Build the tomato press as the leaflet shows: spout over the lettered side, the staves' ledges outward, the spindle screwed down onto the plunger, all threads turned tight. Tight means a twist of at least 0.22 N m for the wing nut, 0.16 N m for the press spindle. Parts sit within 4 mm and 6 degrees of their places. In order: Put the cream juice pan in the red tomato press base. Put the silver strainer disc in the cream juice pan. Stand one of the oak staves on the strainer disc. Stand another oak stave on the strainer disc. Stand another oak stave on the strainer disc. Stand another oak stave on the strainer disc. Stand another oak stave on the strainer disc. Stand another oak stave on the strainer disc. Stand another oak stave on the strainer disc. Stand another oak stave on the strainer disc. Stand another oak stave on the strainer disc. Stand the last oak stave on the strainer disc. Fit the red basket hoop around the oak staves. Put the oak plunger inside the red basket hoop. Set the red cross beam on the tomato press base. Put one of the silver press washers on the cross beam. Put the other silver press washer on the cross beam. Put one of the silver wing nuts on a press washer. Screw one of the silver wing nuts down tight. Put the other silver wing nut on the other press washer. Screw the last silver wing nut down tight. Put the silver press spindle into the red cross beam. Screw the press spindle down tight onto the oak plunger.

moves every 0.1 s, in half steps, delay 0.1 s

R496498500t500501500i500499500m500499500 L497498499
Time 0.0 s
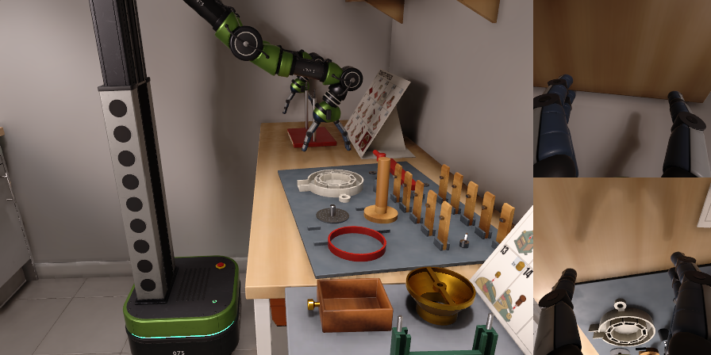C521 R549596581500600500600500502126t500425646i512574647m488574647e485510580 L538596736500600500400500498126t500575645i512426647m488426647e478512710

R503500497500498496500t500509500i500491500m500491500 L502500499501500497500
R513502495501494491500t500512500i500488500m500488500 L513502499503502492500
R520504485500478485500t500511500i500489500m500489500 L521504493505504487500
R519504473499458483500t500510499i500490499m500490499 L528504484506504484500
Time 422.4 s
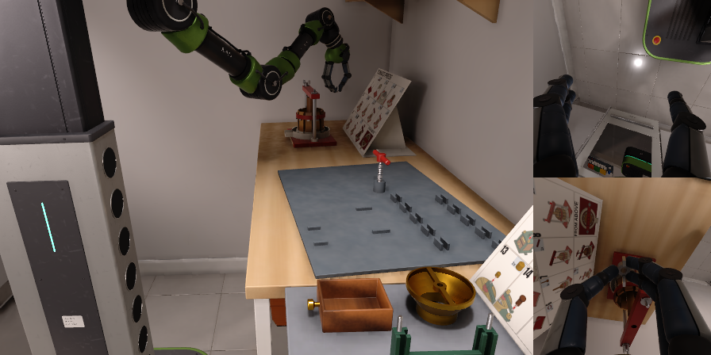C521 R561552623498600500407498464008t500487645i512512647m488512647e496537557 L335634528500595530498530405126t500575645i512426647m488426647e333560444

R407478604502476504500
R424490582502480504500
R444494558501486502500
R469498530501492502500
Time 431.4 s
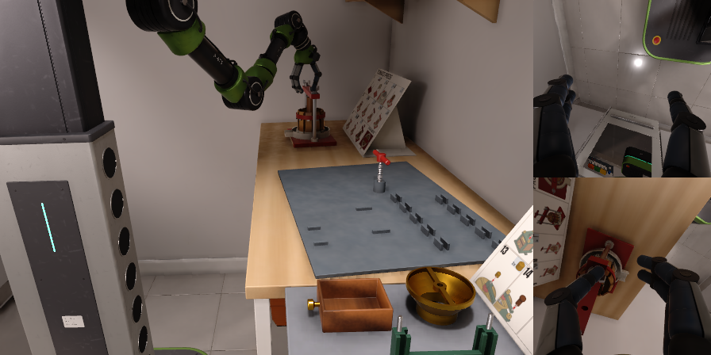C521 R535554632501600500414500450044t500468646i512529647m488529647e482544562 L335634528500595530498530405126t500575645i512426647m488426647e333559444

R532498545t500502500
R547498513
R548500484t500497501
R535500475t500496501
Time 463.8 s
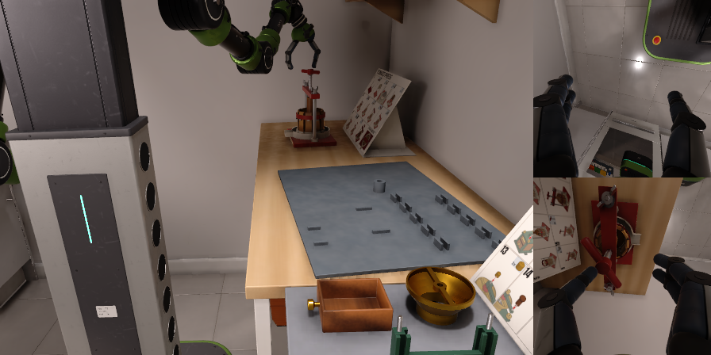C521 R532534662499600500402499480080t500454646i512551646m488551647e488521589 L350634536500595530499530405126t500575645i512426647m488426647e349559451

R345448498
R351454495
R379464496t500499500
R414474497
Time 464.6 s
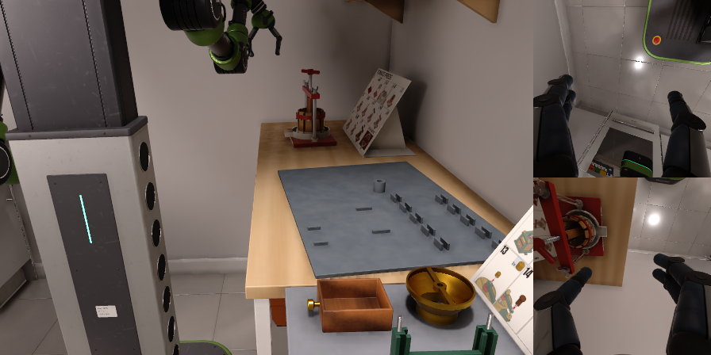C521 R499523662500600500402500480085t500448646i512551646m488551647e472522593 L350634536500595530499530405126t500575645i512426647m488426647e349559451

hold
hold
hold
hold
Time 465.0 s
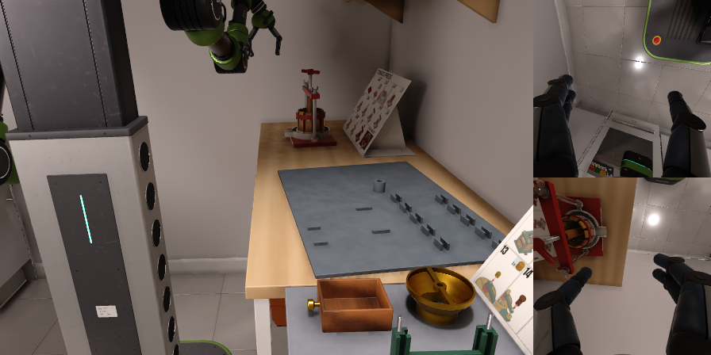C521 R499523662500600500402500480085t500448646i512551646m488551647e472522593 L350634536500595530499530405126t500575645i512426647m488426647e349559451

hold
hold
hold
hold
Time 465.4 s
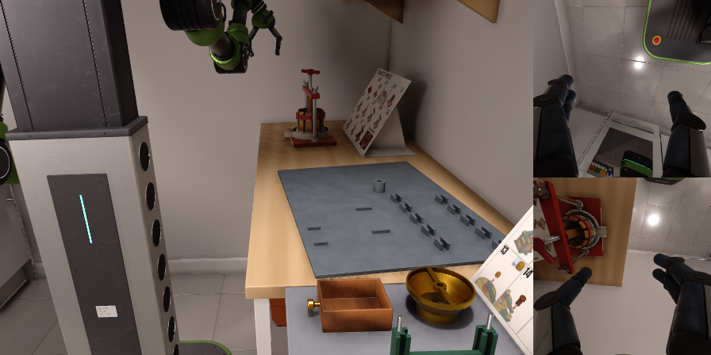C521 R499523662500600500402500480085t500448646i512551646m488551647e472522593 L350634535500595530499530405126t500575645i512426647m488426647e349559451

done
